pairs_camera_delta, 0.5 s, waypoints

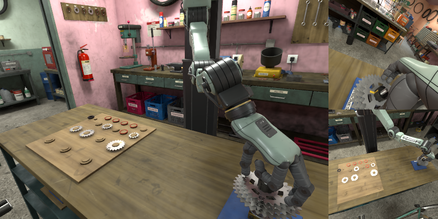R 237 165 408, 8 92 38, 59 26 -76, 83, tips 20 5 149, 30 107 150, 8 107 150, -14 48 80. Base. Camera 450, -5 -93 -37

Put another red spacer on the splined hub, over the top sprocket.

position x=-2 y=-44 z=-18 grip=+1 thumb thumb_x=+0 thumb_y=-1 thumb_z=+0 index index_x=+0 index_y=+0 index_z=+0 middle middle_x=+0 middle_y=+0 middle_z=+0 ring ring_x=+0 ring_y=+0 ring_z=+1
